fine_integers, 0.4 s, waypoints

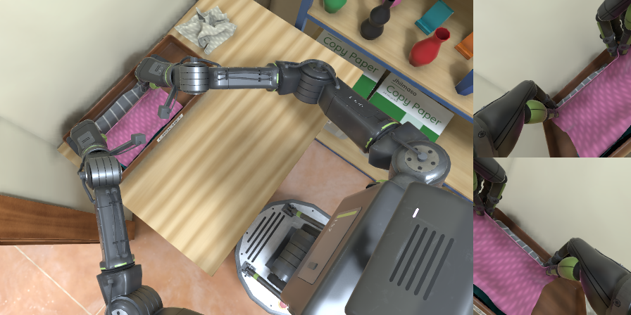R 693 -94 107, 28 5 -96, 95 14 29, 0, tips 14 42 126, 21 54 127, 4 53 126, -13 47 122, -28 49 109. L 705 102 104, 27 -7 -96, -93 25 -28, 0, tips 15 -41 126, 21 -51 126, 5 -49 126, -12 -47 122, -27 -48 110. Base. Camera 253 104 933, 14 -21 -97, -80 -60 1
69320,-9396,10692,19177,22259,3299,0,1360,4155,12572,2067,5358,12657,356,5280,12644,-1279,4682,12189,-2782,4904,10941,70450,10231,10434,-17894,23412,-3289,0,1476,-4142,12590,2071,-5134,12583,450,-4895,12648,-1238,-4739,12181,-2711,-4848,10955,0,0,0

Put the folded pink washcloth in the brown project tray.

67871,-9354,9484,19196,22509,2908,0,1621,6269,11916,1972,4061,12230,463,4700,12372,-1279,4676,12190,-2785,4898,10941,68984,10247,9282,-18109,23521,-2839,0,1703,-6093,11912,1961,-3854,12133,489,-4209,12272,-1237,-4795,12183,-2704,-4844,10955,-24,-3,0
